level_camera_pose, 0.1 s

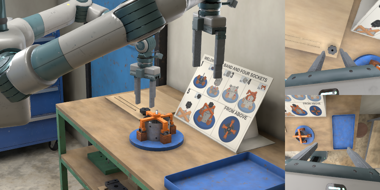R 198 388 1410, 0 100 0, 35 0 -94, 128. L 12 686 1930, 0 100 -1, 79 0 -61, 64. Camera 751, 0 32 95, 100 0 0
R549597602500600500535500406128 L503671733500600499579500439064

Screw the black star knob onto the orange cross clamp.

L503673733500600499581500442064
